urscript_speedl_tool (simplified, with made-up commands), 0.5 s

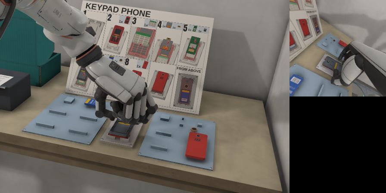R -8 458 807, 6 99 9, 98 -4 -20, 28, tips 24 32 155, 24 101 157, 9 62 105, -14 57 94, -30 55 84. Base. Camera 486, 4 42 91, 100 -10 0

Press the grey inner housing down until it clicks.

speedl(in_tool([0.000, 0.000, 0.000, 0.00, 0.00, 0.00]), a=5)
rq_move(226)
set_thumb([0.002, 0.017, 0.000])
set_index([0.002, -0.020, 0.000])
set_middle([0.000, 0.000, 0.000])
set_ring([0.000, 0.000, 0.000])
set_little([0.000, 0.000, 0.000])
set_base([0.000, 0.000, 0.000])
